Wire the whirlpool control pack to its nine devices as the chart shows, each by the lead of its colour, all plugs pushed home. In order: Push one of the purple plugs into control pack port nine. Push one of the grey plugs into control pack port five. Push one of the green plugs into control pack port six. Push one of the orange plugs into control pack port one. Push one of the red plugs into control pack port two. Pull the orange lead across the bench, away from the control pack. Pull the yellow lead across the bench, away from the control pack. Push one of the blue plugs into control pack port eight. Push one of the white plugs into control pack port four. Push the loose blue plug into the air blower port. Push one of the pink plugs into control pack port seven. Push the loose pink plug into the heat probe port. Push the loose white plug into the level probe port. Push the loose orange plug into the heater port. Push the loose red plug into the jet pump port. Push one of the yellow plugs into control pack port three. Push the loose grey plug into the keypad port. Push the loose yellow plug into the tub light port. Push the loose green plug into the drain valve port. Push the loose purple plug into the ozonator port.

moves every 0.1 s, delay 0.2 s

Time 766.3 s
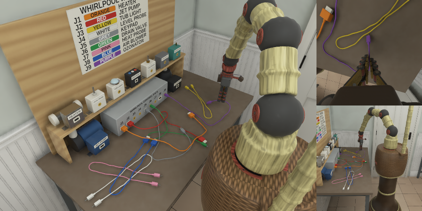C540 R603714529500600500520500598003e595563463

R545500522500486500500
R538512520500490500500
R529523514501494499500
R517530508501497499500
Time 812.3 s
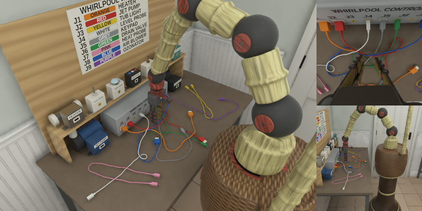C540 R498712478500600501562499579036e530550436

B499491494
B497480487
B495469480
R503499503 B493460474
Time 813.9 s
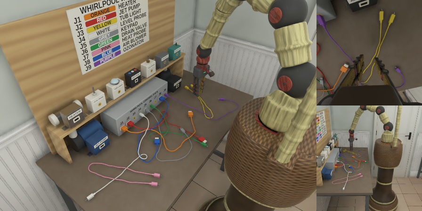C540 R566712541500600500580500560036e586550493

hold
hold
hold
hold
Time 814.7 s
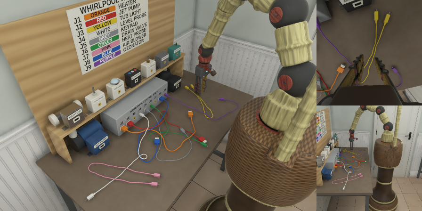C540 R566712542500600500580499560036e586550493

R482499473500503500500
R474499463500505500500
R467499453500507500500
R462498448500509500500
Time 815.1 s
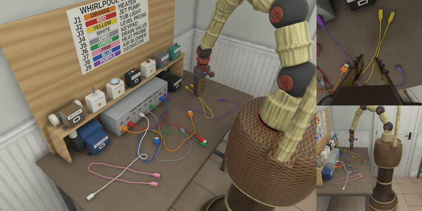C540 R559712532501600500582499557036e581549489

R460499444500510500500
R460499444500511501500
R460499444500512501500
R460498444499513501500
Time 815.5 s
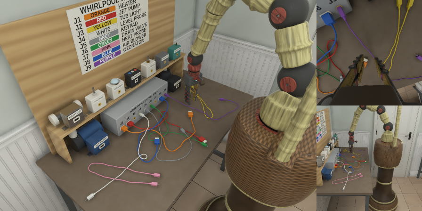C540 R543712511501600501589499545036e569546477

R460499444499513501500
R461499445499513501500
R461499445499513501500
R460499445499512501500
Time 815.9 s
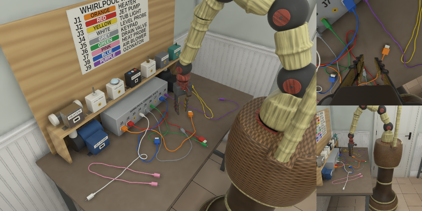C540 R526712488501600501596499528036e557545463

R460499445499511501500
R461499446499511501500
R464500450499509501500
R469502456499507501500
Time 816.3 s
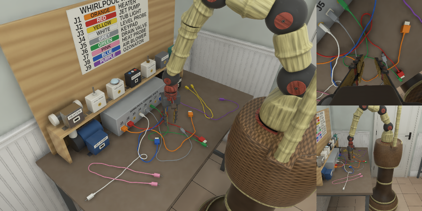C540 R511712469501600501599499514036e547546448

R476508465499505501500
R482512475
R490514487
R496511496
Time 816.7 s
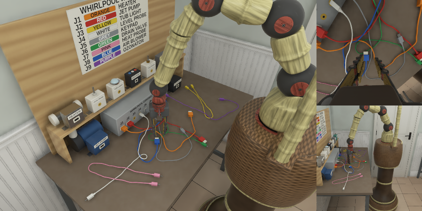C540 R499715452501600501600499504036e539550438

R501507500
R501501500
hold
hold
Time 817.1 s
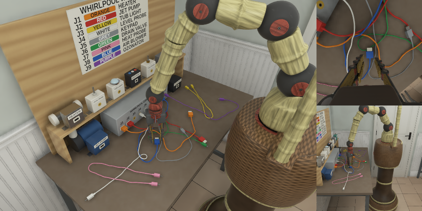C540 R497720450501600501600499504036e537553438

hold
hold
R502499502
hold
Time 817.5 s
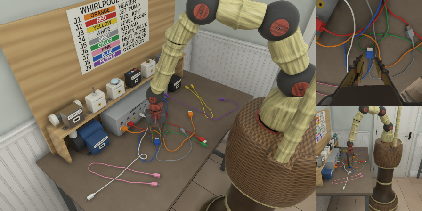C540 R497719450500600501600500504036e537553437

R502499502
hold
hold
hold
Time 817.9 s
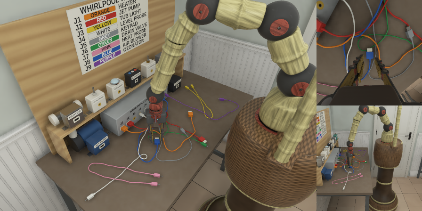C540 R497720451500600501600500504036e537553438

R503504500500501501500
R504509500499501501500
R504511500
R502508501
R502508501
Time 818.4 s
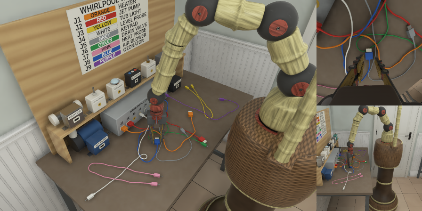C540 R498723451500600500600500503036e536556439

R502508500
R502506500
R501503500
R500501500
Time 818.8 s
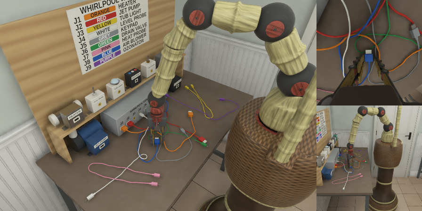C540 R498727451500600500600500503036e535559439

hold
R501498500
hold
hold
hold
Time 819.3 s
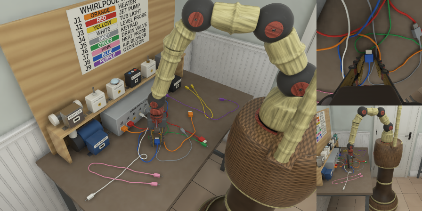C540 R498727451500600500600500503036e535559439

R501498500500500500464
hold
hold
hold
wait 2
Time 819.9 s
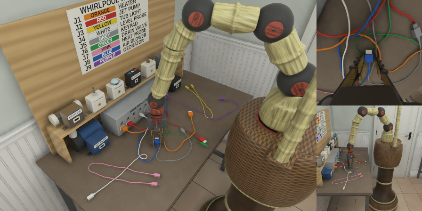C540 R498727451500600500600500503028e535559439

hold
hold
hold
hold
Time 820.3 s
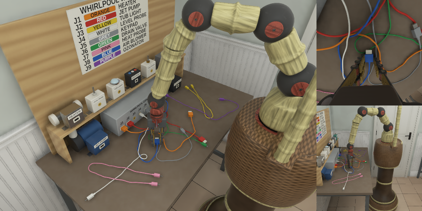C540 R498727451500600500600500503027e535559439

R502495500
R502487500
R501476502500500501500
R500464504
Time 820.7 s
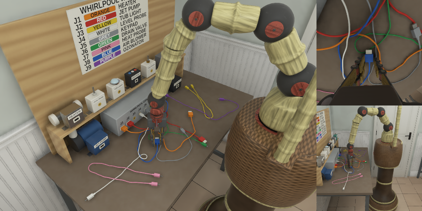C540 R498725451499600500600501503026e536558439

R501460510
R500463518
R503472529
R506481541
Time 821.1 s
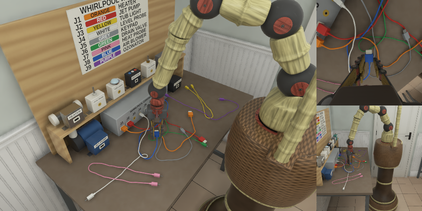C540 R498711454499600500600501503026e542547440

R508488540
R507493526
R504496511
hold
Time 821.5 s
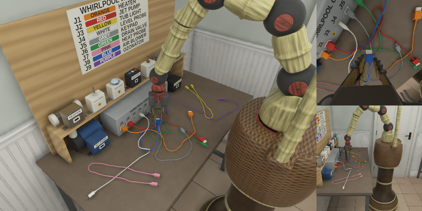C540 R500706469499600499600501503026e547544448

hold
hold
hold
R504498511
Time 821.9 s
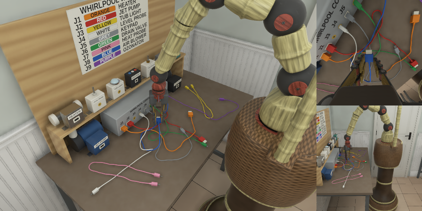C540 R500706469499600500600501503026e547544448

R507498521
R510497533499500500500
R512497540
R517497549500496500500
